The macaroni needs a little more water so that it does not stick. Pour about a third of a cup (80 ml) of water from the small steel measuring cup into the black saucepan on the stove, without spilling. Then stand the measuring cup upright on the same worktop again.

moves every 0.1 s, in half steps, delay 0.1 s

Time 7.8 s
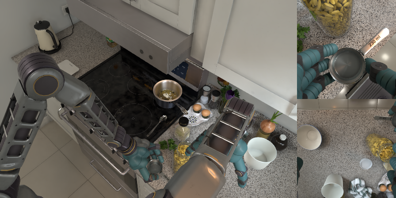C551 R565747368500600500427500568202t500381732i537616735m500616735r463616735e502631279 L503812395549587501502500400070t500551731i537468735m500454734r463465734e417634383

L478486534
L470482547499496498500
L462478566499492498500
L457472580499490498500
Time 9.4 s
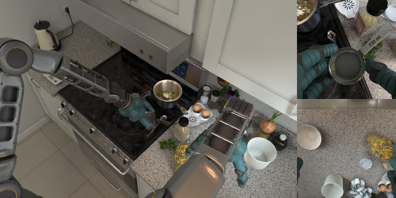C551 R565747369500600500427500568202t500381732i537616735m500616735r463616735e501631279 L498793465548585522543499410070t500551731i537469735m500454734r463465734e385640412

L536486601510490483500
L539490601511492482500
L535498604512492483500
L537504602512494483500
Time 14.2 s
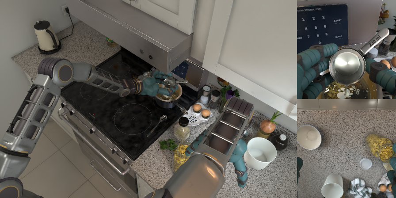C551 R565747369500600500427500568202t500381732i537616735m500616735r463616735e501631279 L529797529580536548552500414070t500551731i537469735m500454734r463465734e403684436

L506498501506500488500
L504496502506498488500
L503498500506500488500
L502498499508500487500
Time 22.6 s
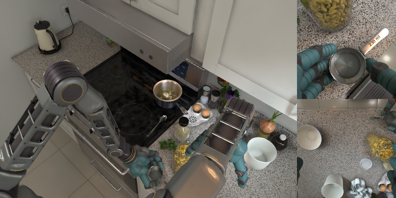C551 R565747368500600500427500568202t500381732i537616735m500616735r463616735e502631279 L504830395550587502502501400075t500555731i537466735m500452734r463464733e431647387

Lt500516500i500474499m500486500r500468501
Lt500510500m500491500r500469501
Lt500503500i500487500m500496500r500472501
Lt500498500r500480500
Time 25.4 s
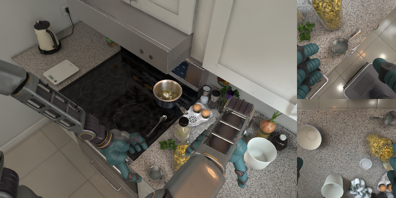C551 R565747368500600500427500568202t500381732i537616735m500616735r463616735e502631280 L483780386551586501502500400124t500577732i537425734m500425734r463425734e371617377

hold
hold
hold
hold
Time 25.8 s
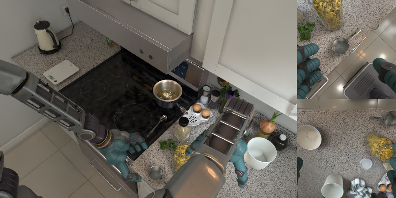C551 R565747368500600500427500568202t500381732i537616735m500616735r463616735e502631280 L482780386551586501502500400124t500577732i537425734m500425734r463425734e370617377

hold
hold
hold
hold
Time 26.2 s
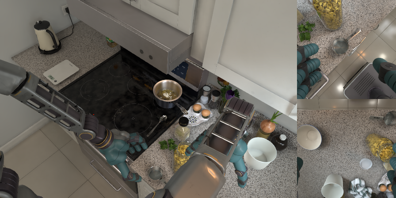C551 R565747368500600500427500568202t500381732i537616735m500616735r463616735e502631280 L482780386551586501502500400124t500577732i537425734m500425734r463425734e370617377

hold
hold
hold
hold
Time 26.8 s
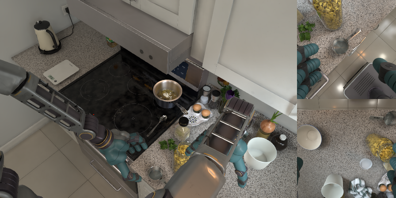C551 R565747368500600500427500568202t500381732i537616735m500616735r463616735e502631280 L482780386551586501502500400124t500577732i537425734m500425734r463425734e370617377

done
